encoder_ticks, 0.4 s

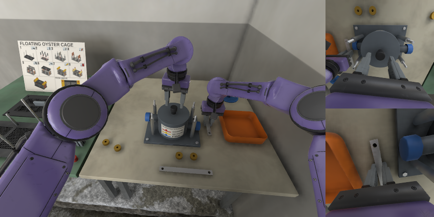R joints 119 15 27 67 -15 -72 44, 623 -218 14, 0 1 -100, 7 100 1, 18. L joints 121 -13 47 40 0 -105 58, 588 -42 171, 0 0 -100, 25 97 0, 50. Torso joints 614. Base. Camera 134 1 556, 74 1 -68, 1 -100 0
3403,2218,2353,2812,1876,1234,2547,18,3421,1899,2586,2507,2043,853,2711,50,614,0,0,2048

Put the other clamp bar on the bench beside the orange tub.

3401,2217,2352,2813,1874,1238,2547,30,3420,1906,2581,2532,2030,881,2703,50,613,0,0,2048
